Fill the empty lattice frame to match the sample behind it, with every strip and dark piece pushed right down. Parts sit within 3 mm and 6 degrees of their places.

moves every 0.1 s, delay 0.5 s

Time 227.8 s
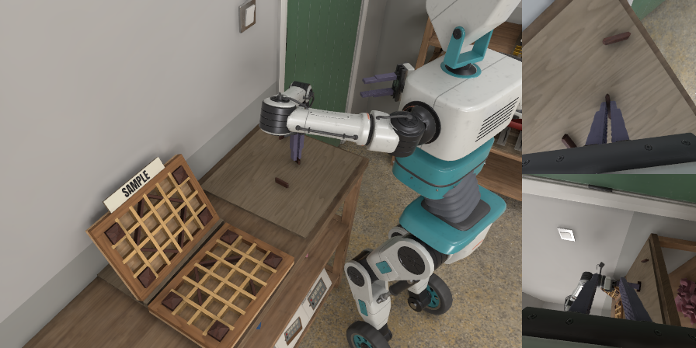C543 R591718598403500475500600501045e726728587 L533760553500600500588500548008e514667485

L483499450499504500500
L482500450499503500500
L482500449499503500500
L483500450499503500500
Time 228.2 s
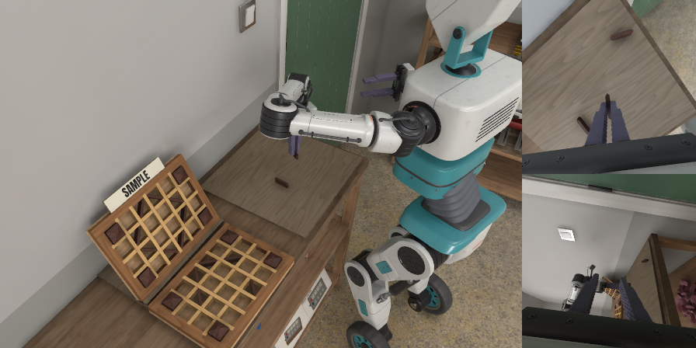C543 R592718598403500475500600500045e726728587 L529749543500600501589499546008e514663472

L483500450499504500500
L482500450499504500500
L482500450499503501500
L482500450499503501500e533520467
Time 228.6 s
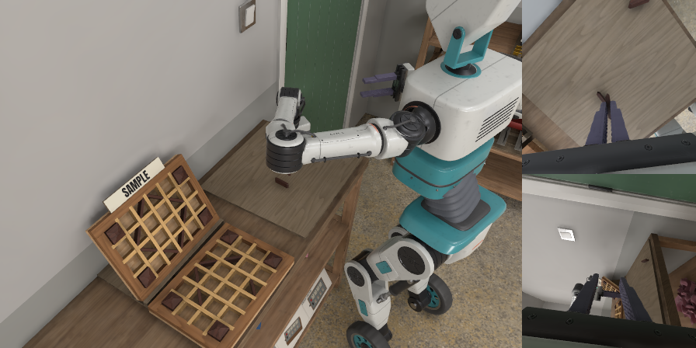C543 R592718598403500475500600500045e726728587 L522748521500600501591499541008e518668447

L483500449499504500500e534521471
L482501450499504500500e533518475
L482501450499503500500e529513481
L482500450499503500500e527510484
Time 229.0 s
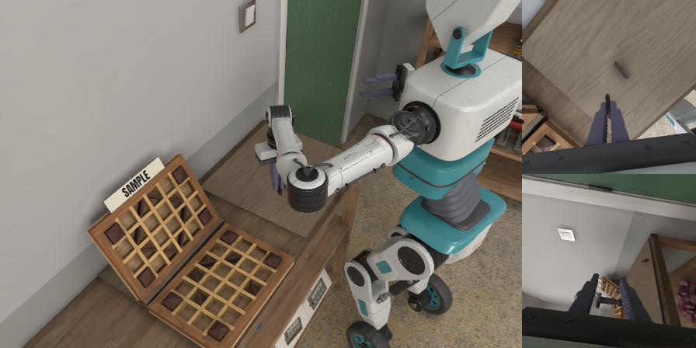C543 R592718598403500475500600501045e726728587 L515748499501600501593499536008e531676425

L482500450499504500500e524508487
L482500449499504501500e521505490
L482501451499503501500e517503492
L485503456499503500500e513502494
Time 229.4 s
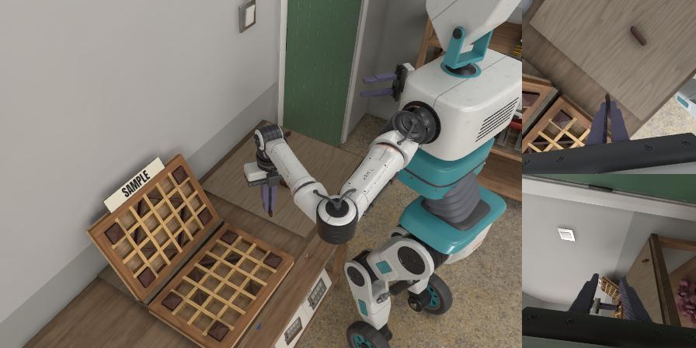C543 R592718598403500475500600501045e726728587 L508748477501600501595499531008e546685412

L487506462499503500500e509501496
L491508474e505500498
L495510486e503501499
L497507495
